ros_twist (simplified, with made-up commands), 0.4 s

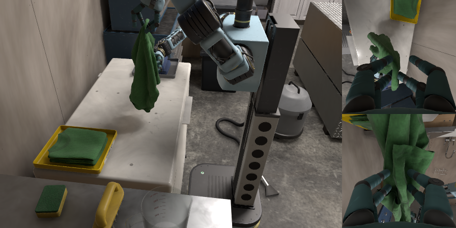R 432 66 223, 17 99 0, -99 17 0, 34, tips 19 -25 131, 19 24 131, -19 24 131, -19 -25 131. L 432 110 420, 42 0 -91, 91 8 42, 31, tips 19 28 131, 19 -19 131, -19 -13 132, -19 1 125. Base. Camera 193 1132 764, 10 -80 -59, -99 -13 1

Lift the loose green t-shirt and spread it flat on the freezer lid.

right_twist: {linear: {x: 0.000, y: 0.000, z: 0.000}, angular: {x: 0.00, y: 0.00, z: 0.00}}
right_gripper: {position: 0.018}
right_thumb: {thumb_x: 0.000, thumb_y: 0.016, thumb_z: 0.000}
right_index: {index_x: 0.000, index_y: -0.015, index_z: 0.000}
right_middle: {middle_x: 0.000, middle_y: -0.015, middle_z: 0.000}
right_ring: {ring_x: 0.000, ring_y: 0.018, ring_z: 0.000}
left_twist: {linear: {x: 0.000, y: 0.000, z: 0.000}, angular: {x: 0.00, y: 0.00, z: 0.00}}
left_gripper: {position: 0.032}
left_thumb: {thumb_x: 0.000, thumb_y: 0.000, thumb_z: 0.000}
left_index: {index_x: 0.000, index_y: 0.000, index_z: 0.000}
left_middle: {middle_x: 0.000, middle_y: 0.000, middle_z: 0.000}
left_ring: {ring_x: 0.000, ring_y: 0.000, ring_z: 0.000}
cmd_vel: {linear: {x: 0.000, y: 0.000}, angular: {z: 0.000}}
